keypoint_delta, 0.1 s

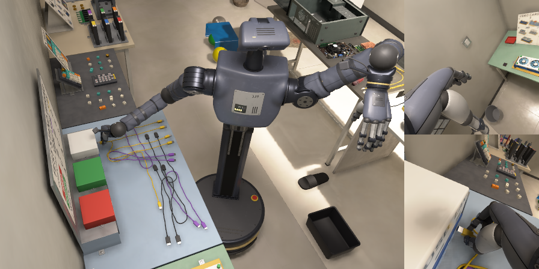R -452 1379 1186, -33 94 -10, -38 -4 93, 2, tips 14 34 124, 16 56 125, 7 45 63, -10 43 56, -22 42 51. L 501 719 688, 0 100 0, 11 0 99, 96, tips 15 12 123, 21 -106 124, 4 -106 125, -13 -107 122, -28 -104 102. Base. Camera 1423, 4 74 67, 100 -5 0

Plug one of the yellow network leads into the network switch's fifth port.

R497500499498500504502500496t503523491i505477489m500499501r500499500l500500500 L500500500 B500500500
